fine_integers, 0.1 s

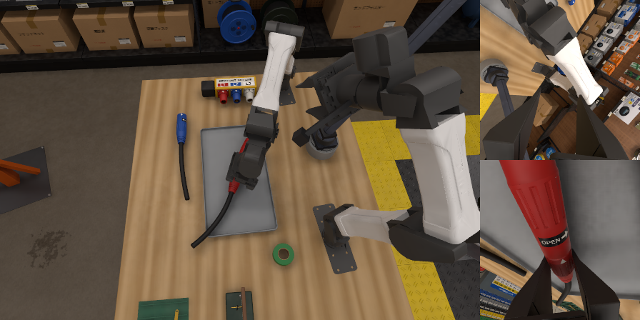R 299 59 875, 39 16 -91, -85 44 -29, 34. L 160 82 1228, 14 -73 -67, 34 -60 72, 56. Camera 378 457 1700, -10 -47 -87, -98 19 1
29919,5866,87497,-14690,22815,-1098,3400,15950,8247,122792,22601,4748,-101,5608

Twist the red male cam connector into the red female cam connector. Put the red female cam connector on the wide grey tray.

30056,5932,87547,-14629,22762,-1134,4900,15952,8245,122787,22602,4748,-102,5607
